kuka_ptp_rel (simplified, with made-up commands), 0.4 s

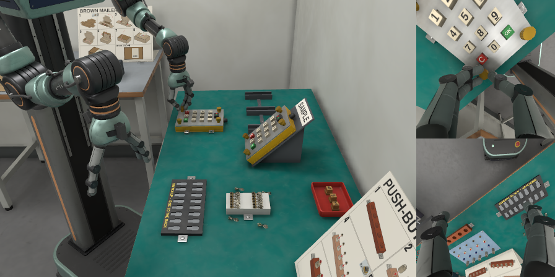R joints 14 -7 100 -7 -114 -91, 476 -204 202, 0 0 -100, 0 100 0, 126, tips 0 -75 146, 12 74 147, -12 74 147. L joints -43 26 118 20 -73 88, 184 326 54, 0 0 -100, -26 -97 0, 8, tips 0 13 146, 12 -12 147, -12 -13 147. Torso joints 889. Base. Camera 1031 -570 679, -53 66 -54, 79 61 -4

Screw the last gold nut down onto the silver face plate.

L: PTP_REL {A1 -0.23, A2 0.25, A3 -0.02, A4 0.20, A5 0.20, A6 -49.85}
L: GRIP(0.0)
